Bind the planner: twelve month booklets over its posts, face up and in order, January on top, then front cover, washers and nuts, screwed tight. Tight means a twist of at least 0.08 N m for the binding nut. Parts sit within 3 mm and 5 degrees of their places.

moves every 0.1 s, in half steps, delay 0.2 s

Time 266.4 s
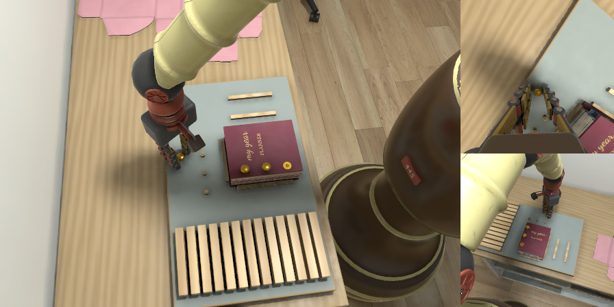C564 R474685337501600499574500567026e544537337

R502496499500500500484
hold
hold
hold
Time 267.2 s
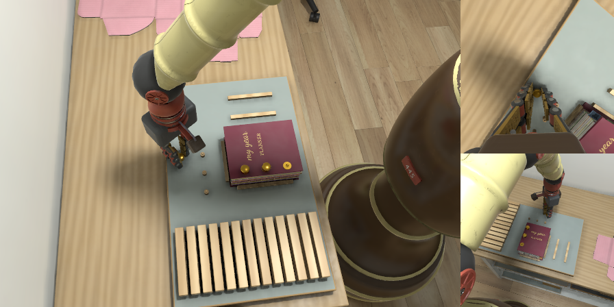C564 R474686337501600499574500567017e544537337

R504492498
R502474499
R502454499500496500500
R502444499500484500500
R502442499500472500500
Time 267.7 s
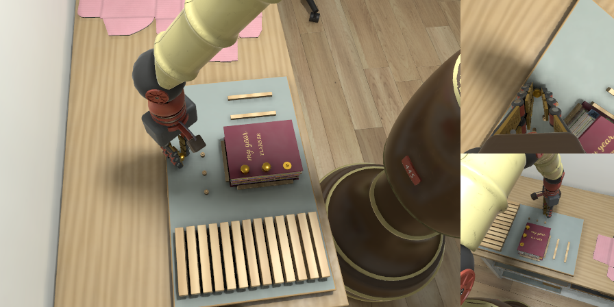C564 R474684337501600499574500567017e545536337

R504442500502466499500
R506446500502464499500
R524460494500464500500
R543474489500464500500
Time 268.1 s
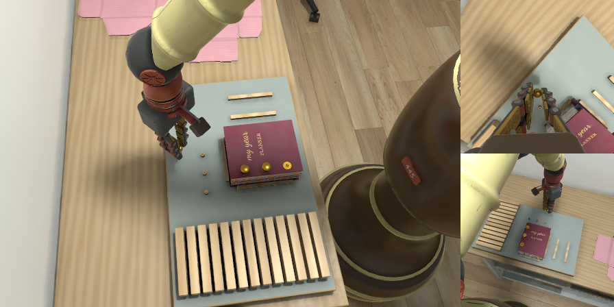C564 R475671337500600500558500581017e550526337

R561486485500464500500
R569492484500464500500
R574498485499464498500
R573500483499464498500
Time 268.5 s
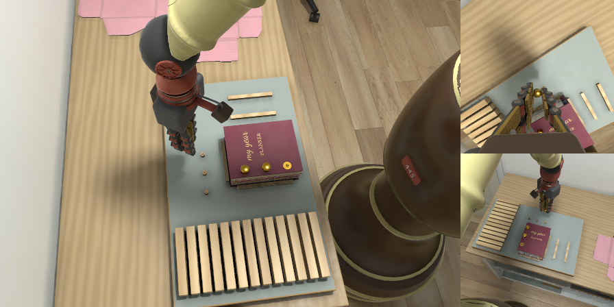C564 R484666335500600500534500594017e557518335

R573500483499464498500
R574498485500464500500
R574498485500464500500
R576498484500462500500
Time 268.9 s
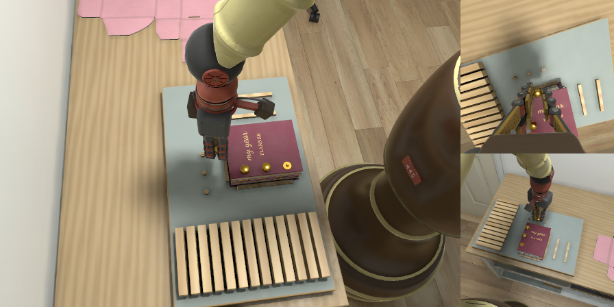C564 R498667331500600499511501599017e562514334

R576500484501462497500
R574498485501464497500
R570498486500466500500
R566498486500468500500
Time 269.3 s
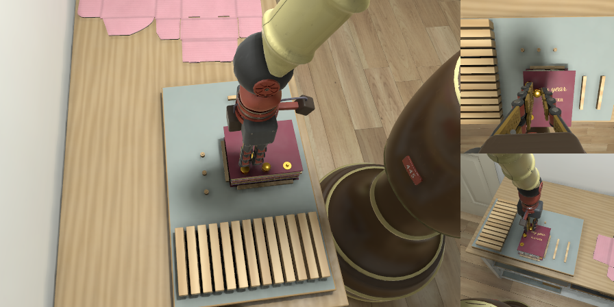C564 R516667327500600500479500598017e571508331

R554500489499476498500
R534498492499484498500
R516498498499490498500
hold
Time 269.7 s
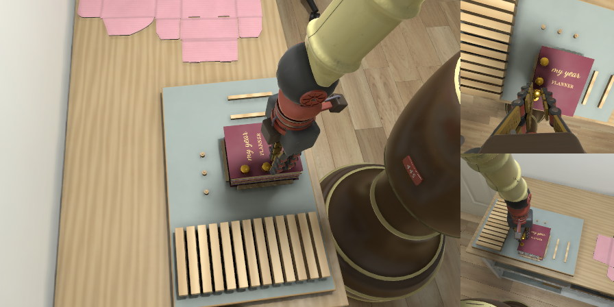C564 R528668325500600500459500591017e576505329

hold
R503496501
hold
hold
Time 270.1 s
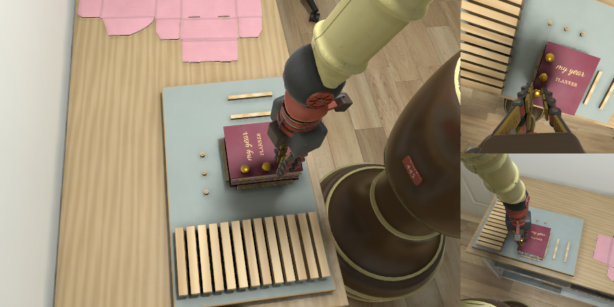C564 R529668324501600500456501590017e577505329

R503498501
R503498503
hold
hold
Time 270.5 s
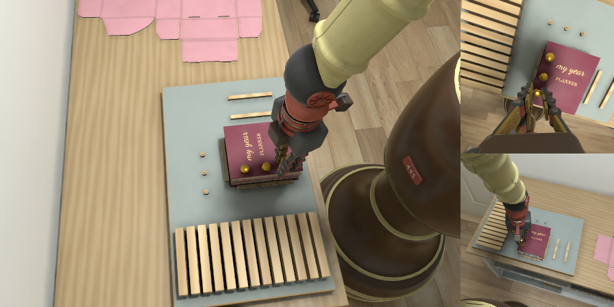C564 R529668324501600500456501590017e577505329

hold
R508500503
R514504507
R514508507e487504501
R509508505
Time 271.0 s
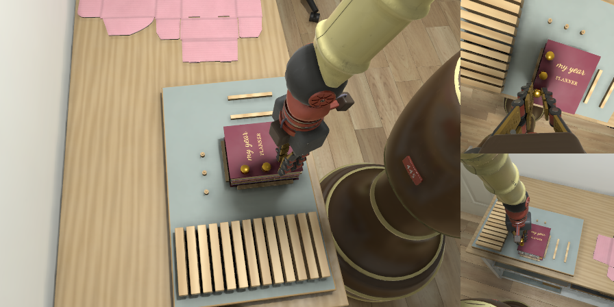C564 R531668325501600500456501590017e577505330

R503510503
R503510501
hold
hold
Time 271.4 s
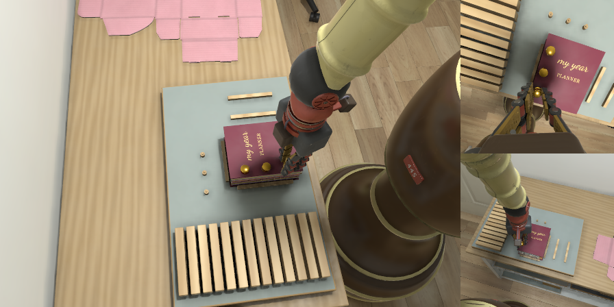C564 R532671326501600500456501590017e575506330

R503498501501546502500
R503498501500592500500
R503498501500610500500
R503498501500610500500
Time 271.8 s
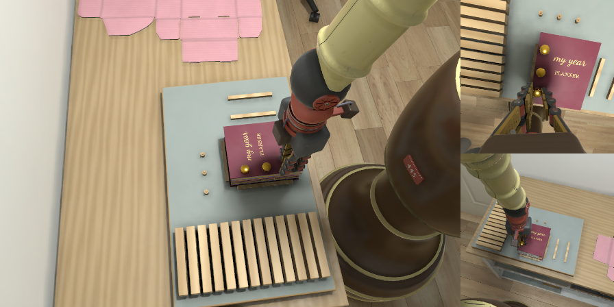C564 R532671326501600500488500599016e575506330

R502498499498610501500
R502498499498610501500
R502498499500610500500
R502498499500610500500
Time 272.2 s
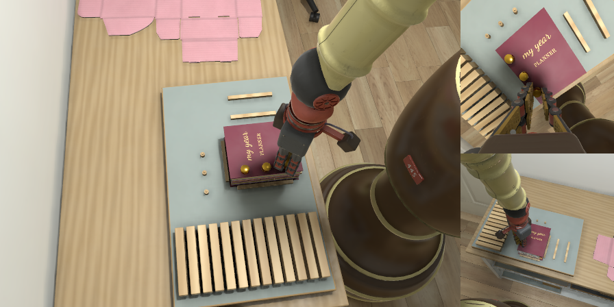C564 R532671326500600500565500576016e575506330

R502498499500610500500
R501498497500612500500
R501498497500612500500
R501498497498610501500
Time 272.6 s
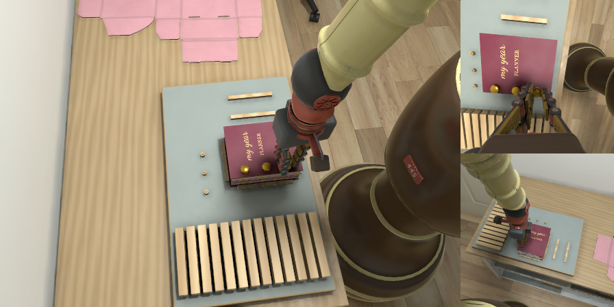C564 R532671326501600500600499503016e575506330

R499498498498610501500
R499498498500610500510
R499498498500610500507
R499498498500602500500
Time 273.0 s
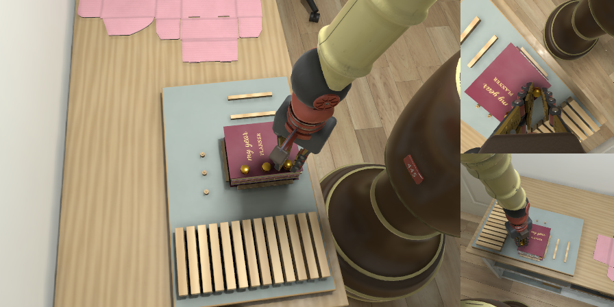C564 R532671326501600500570499428016e574506330

R500498500500564500500
R500498500501524502500
hold
hold
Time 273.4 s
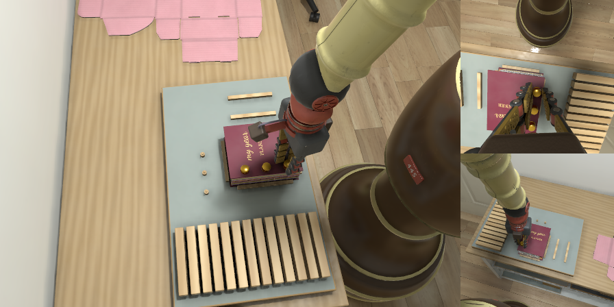C564 R532672325501600500527500404023e574506330

hold
hold
R503498501498452501500
R503498501498406501500
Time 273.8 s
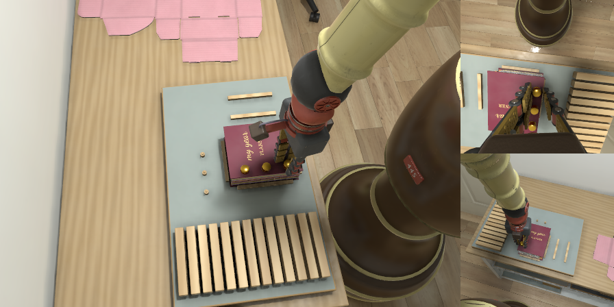C564 R532671325500600500527500404023e574506329

R503496501500390500500
R501496502500390500500
R503496501500388500500
R503498501500388500500
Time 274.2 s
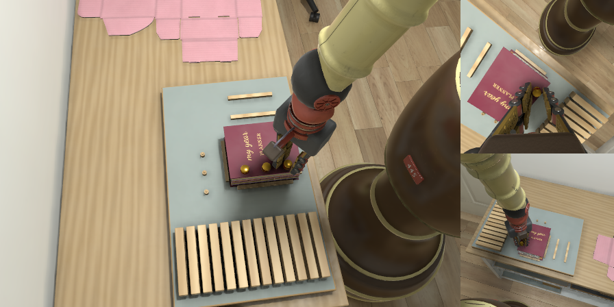C564 R532671325500600500586499448023e575506330

R501498502500390500500
R501498502500390500500
R501496502500388500500
R503496501500388500500
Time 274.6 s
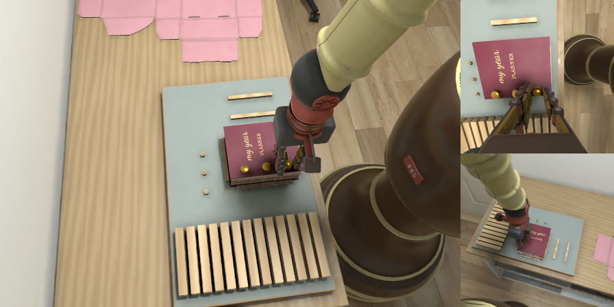C564 R532672326501600500598499519023e575506330

R503496501498388501500
R503498501498390501500
R501498502501390502500
R500498500501388502500
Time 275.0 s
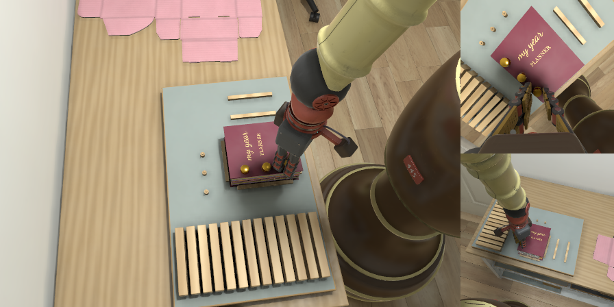C564 R532671326501600499552500586023e575506330

R500496500500388500500
R501496502500390500500
R501498502500390500500
R503498501500388500500
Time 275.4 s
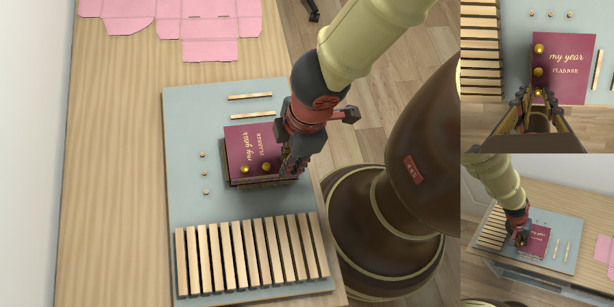C564 R532671326501600500462501592023e575506330

R502496499500388500500
R502496499499388503500
R500498500499390503500
R503498501500390500500
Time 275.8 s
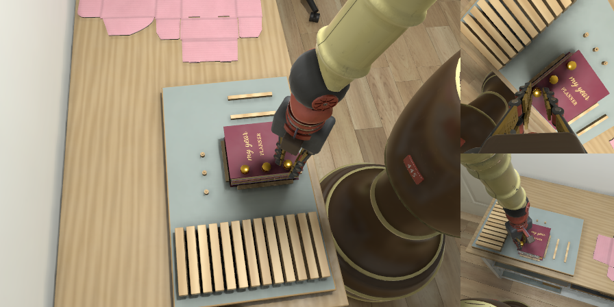C564 R532671325501600500410501543023e575506330

R503496501500388500500
R500496500501388502500
R500498500501390502500
R503498501500390500487
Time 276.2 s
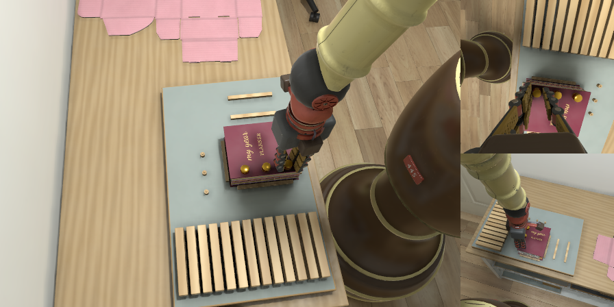C564 R532671325501600500412500452023e575506330

R504498500500388500500
R503496501500396500500
R503496501500436500500
R500496500498476501500
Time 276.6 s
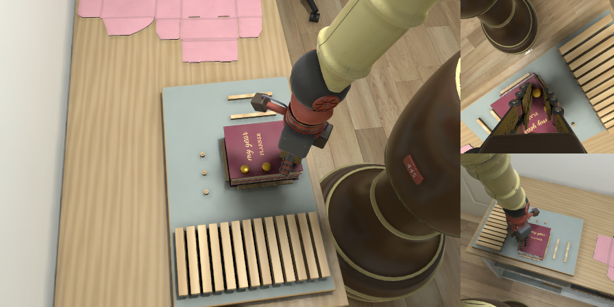C564 R532671325501600500474500403020e575507330

R500498500
hold
R500498500500502500493
R500498500500502500504
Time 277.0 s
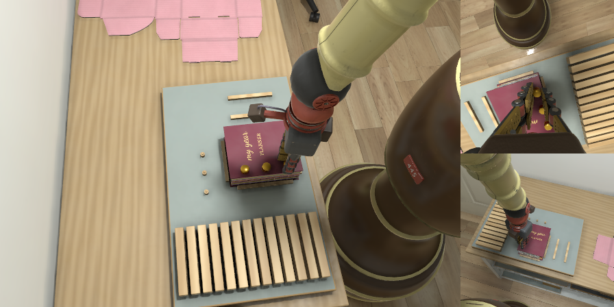C564 R532671326501600499485500401016e575507330

hold
hold
R500498500501546502500
R500498500500594500500
R500498500500612500500
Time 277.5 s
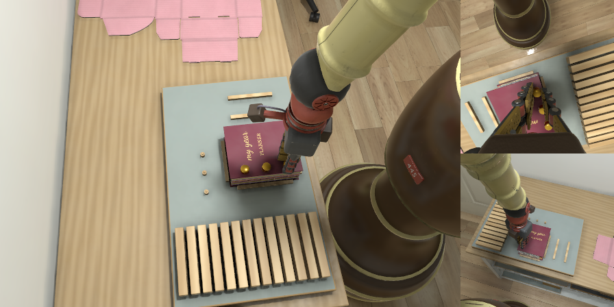C564 R532671326501600500481500402016e575507330

R500498500500612500500
R500498500500612500500
R500498500500614500500
R500498500500614500500
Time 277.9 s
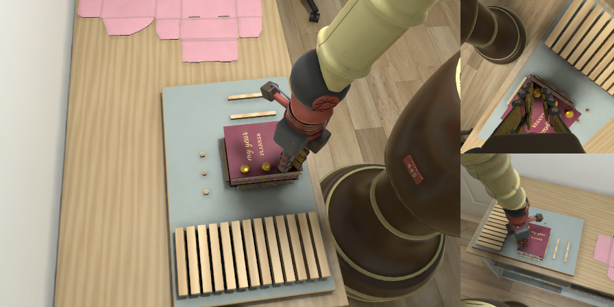C564 R532671326501600500421501438016e575507330

R500498500500612500500
R500498500500612500500
R500498500500612500500
R500498500500612500500
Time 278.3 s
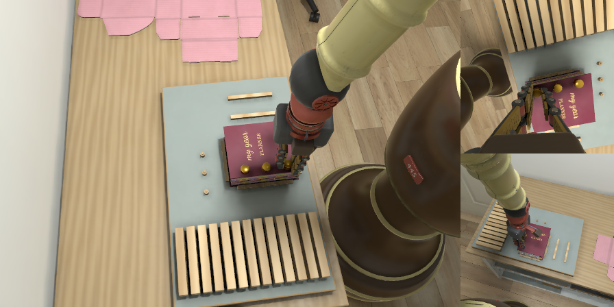C564 R532672326501600500401501517016e575507330

R502498499498614501500
R502498499498614501500
R502498499500612500500
R502498499500612500500
